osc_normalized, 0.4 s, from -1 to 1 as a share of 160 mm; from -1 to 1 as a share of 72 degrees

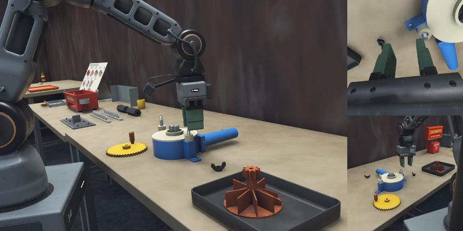R 481 50 103, 0 0 -100, -4 100 0, 36. Base. Camera 353 -709 279, 10 98 -20, 99 -12 -8

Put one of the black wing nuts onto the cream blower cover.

[0.129, -0.357, -0.221, 0.000, 0.002, -0.188, 0.22, 0.000, 0.000, 0.000]
